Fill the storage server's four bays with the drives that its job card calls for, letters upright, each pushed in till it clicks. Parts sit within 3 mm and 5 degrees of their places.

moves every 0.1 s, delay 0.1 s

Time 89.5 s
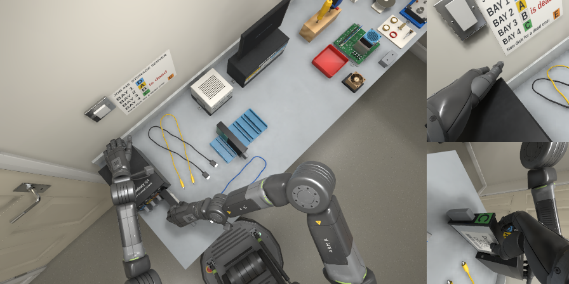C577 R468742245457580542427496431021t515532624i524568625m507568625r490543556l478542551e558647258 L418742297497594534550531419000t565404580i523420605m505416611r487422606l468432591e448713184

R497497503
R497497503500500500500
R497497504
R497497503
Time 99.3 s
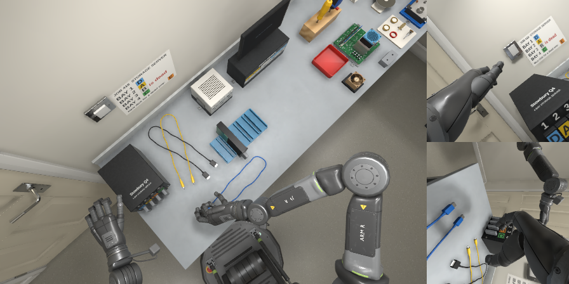C577 R496734249452571551427500431070t515504624i523589625m506589625r490540566l479539559e592649267 L420711245470577556536564432000t565404580i523420604m505416611r487422606l468431591e430724131

hold
hold
hold
hold
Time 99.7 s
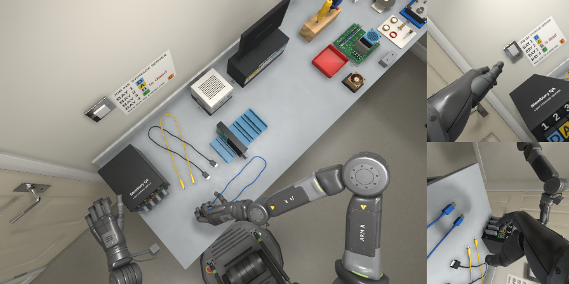C577 R496734249451571551427500431070t515504624i523589625m506589625r490540566l479539559e592649267 L420711245470577556536564432000t565404580i523420604m505416611r487422606l468431591e430724131

hold
hold
hold
hold
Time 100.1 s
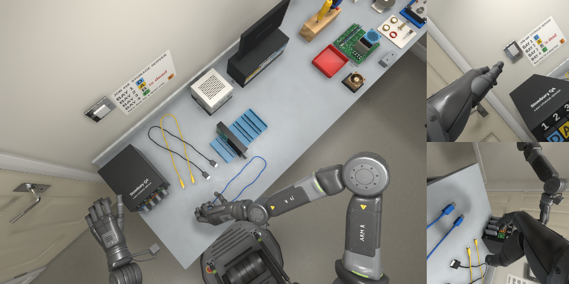C577 R496734249451571551427500431070t515504624i523589625m506589625r490540566l479539559e592649267 L420711245470577556536564432000t565404580i523420604m505416611r487422606l468431591e430724131

done
